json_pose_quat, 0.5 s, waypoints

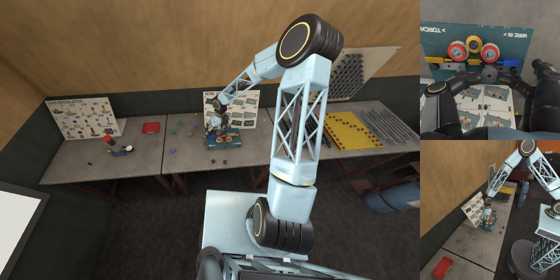R 639 192 961, 0 0 -100, -17 98 0, 27, tips 0 -27 158, 30 95 176, 0 23 161, -30 95 176. Base. Camera 11 209 1770, 56 4 -83, 7 -100 0
{"arm": {"position": [0.639, 0.192, 0.961], "rotation": [0.002, 0.087, -0.996, -0.001], "gripper": 0.027, "thumb": [0.000, -0.027, 0.158], "index": [0.030, 0.095, 0.176], "middle": [0.000, 0.023, 0.161], "ring": [-0.030, 0.095, 0.176]}, "base": [0.000, 0.000, 0.000]}

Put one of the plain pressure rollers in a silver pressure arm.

{"arm": {"position": [0.639, 0.190, 0.956], "rotation": [-0.009, 0.086, -0.996, -0.016], "gripper": 0.012, "thumb": [0.000, -0.019, 0.154], "index": [0.030, 0.096, 0.176], "middle": [0.000, 0.010, 0.155], "ring": [-0.030, 0.095, 0.177]}}
